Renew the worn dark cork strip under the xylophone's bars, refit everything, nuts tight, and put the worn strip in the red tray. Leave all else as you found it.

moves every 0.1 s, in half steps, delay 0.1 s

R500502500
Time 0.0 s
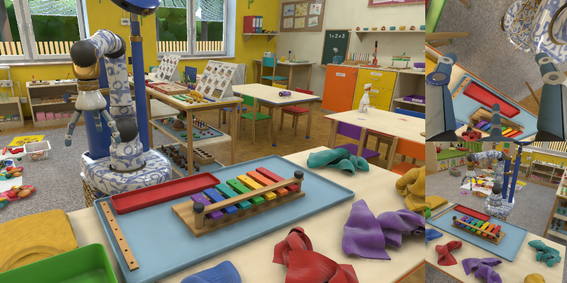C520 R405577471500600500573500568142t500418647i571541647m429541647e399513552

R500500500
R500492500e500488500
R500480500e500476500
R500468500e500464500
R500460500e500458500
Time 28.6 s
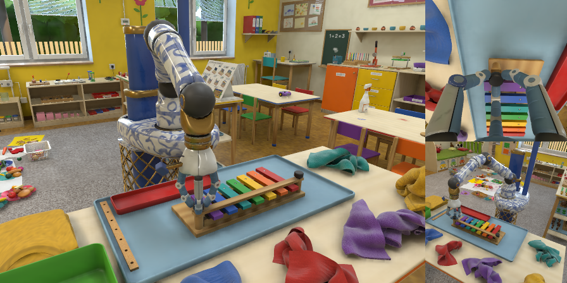C520 R490596404500600500492500600025t500480647i517510646m482510647e459504473

R500504500500540500500t500499500i502501500m499501500
R500502500500568500500t500498500i502501500m498501500
R500502500500594500500t500497500i503502500m497501500
R500502500500608500500
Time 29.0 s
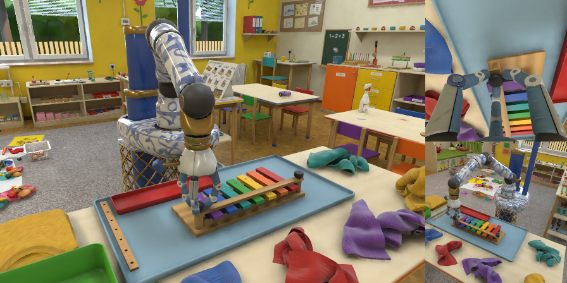C520 R490596404500600500530500595029t500478646i518511647m480512647e462503474

R499502502500612500500i502501500
R499502502500614500500t500499500i502501500
R500502500500612500500
R502502501500612500500m500500499
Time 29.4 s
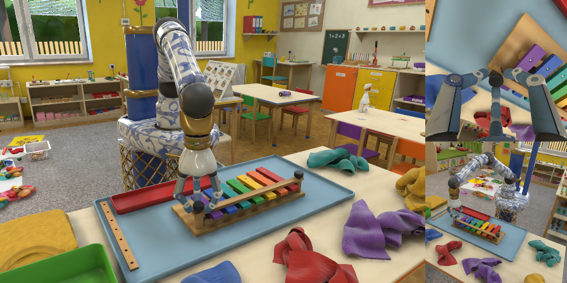C520 R490596404500600500591500542034t500475647i521512647m478512647e468502475

R502500501500612500500
R500502500500612500500
R500502500500612500500
R500502500500614500500
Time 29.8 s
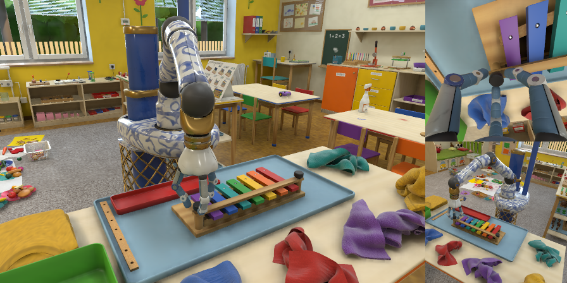C520 R490596404500600500592500461034t500475647i522513647m478512646e473502477

R502502501500612500500
R500504500500612500500
R500502500500612500500
R500502500500614500500
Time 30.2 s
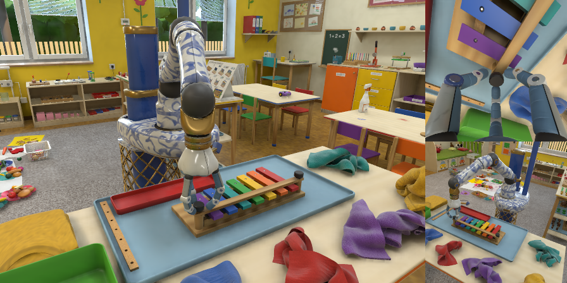C520 R490596404500600500533500406034t500475647i522513647m478512646e479502478

R501502498500612500500
R501502498500612500500
R500502500500612500500
R500502500500612500500e531508509
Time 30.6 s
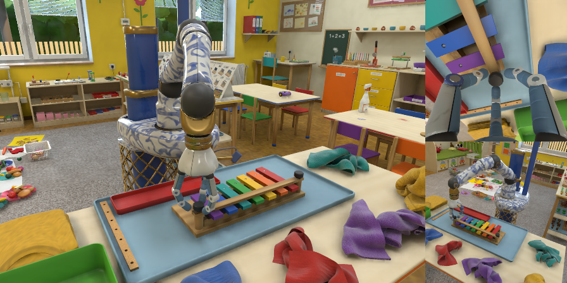C520 R490596404500600500452500412034t500475647i522513647m478512646e484504479

R500502500499612502500
R502502501499612502500
R500502500498612499500
R498502499498612499500
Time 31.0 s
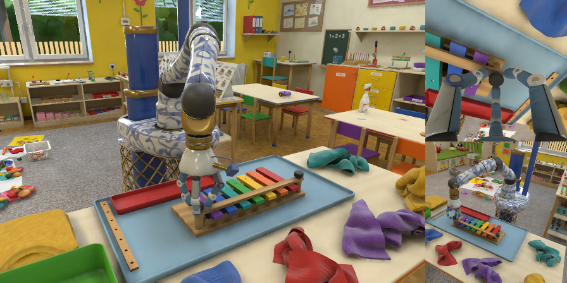C520 R490596404500600500403500476034t500475647i522513647m478512646e490506480

R500502500500610500500
R500504500500580500500
R500502500500534500500
hold
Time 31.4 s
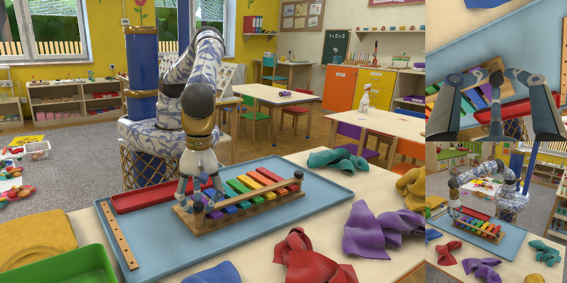C520 R490596404500600500409500541034t500475647i522513647m478512646e493508480

hold
Rt500501500i499499500
Rt500505500i496497500m504498500
hold
Rt500505500i496497500
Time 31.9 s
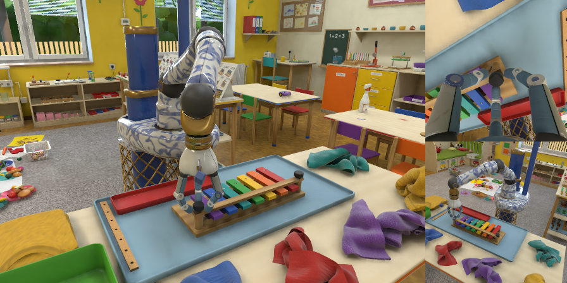C520 R490596404500600500409500542030t500478647i520511647m479511646e493508480

Rt500504500i496498500m504498500
Rt500501499i498499499m501500499
Rt500504498i494497497m505497498
Rt500506497i493496496m507496497
hold
R500502500500468500500
R500502500500426500500
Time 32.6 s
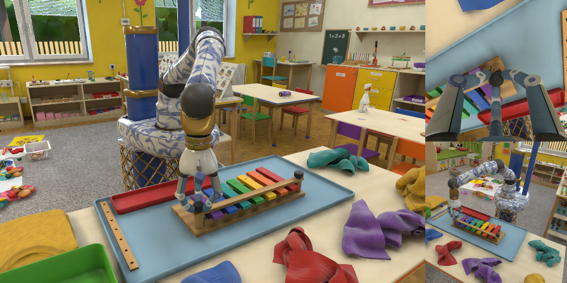C520 R490596404500600500408500539024t500481646i517510646m482510646e492508480

R500502500500400500500
R499502502500392500500
R499502502500392500500
R499502502500390500500
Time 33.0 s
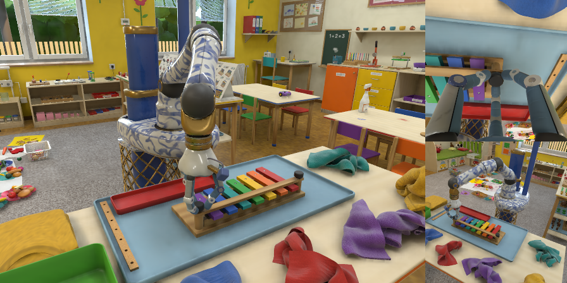C520 R490596404500600500405500467024t500481646i517510646m482510646e488505480

R499502502500392500500
R499502502500392500500
R499502502502392501500
R497502501502392501500
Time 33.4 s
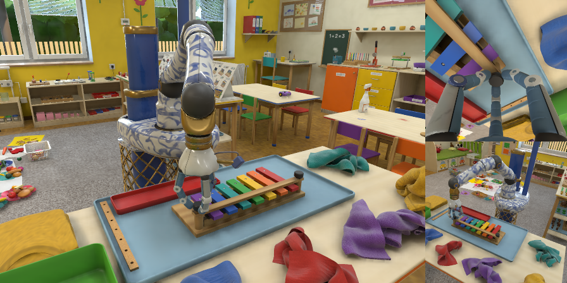C520 R490596404500600500458500409024t500481646i517510646m482510646e483503479

R497502501500392500500
R497502501500392500500
R497502501500392500500
R498502499502392501500i494495497
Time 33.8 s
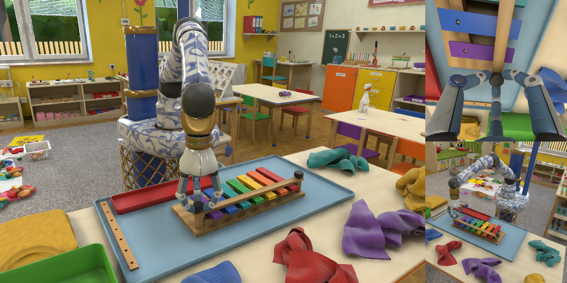C520 R490596404500600500536500407024t500481646i517510646m482510646e477502478

R498502499502392501500
R498502499500390500500
R498502499501392498500
R498502499502392501500
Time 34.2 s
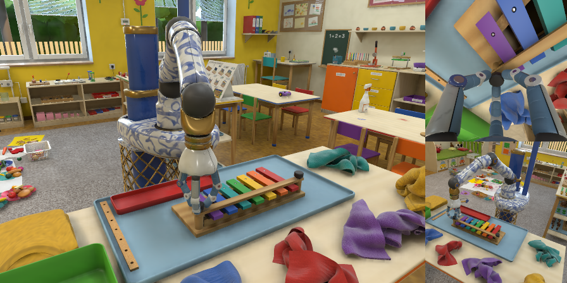C520 R490596404500600500592500461024t500481646i518510646m482510646e472502476

R498502499500392500500
R498502499500392500500
R500502500500392500500
R500502500500390500500
